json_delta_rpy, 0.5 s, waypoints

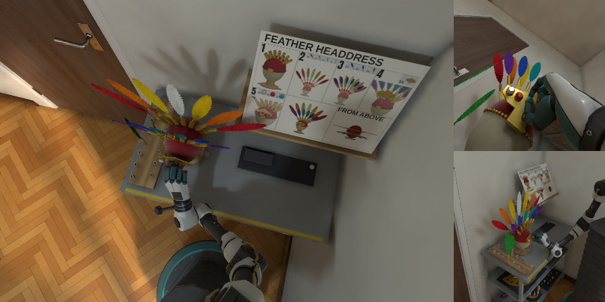R 400 -400 194, 56 -83 4, 16 16 97, 6, tips 18 32 107, 19 61 108, 7 45 63, -10 43 57, -22 42 52. Base. Camera 115 -297 1171, 16 -23 -96, -80 -60 1

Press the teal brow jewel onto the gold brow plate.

{"arm": {"position": {"x": 2.2, "y": -5.6, "z": -0.1}, "grip": 0.00, "thumb": {"thumb_x": 0.7, "thumb_y": 10.2, "thumb_z": -5.7}, "index": {"index_x": 2.0, "index_y": -12.8, "index_z": -7.5}, "middle": {"middle_x": 0.0, "middle_y": -0.2, "middle_z": -0.5}, "ring": {"ring_x": 0.0, "ring_y": 1.0, "ring_z": -1.0}, "little": {"little_x": 0.1, "little_y": 0.0, "little_z": -0.5}}, "base": {"forward": 0.1, "left": -0.2, "turn_left": 0.0}}
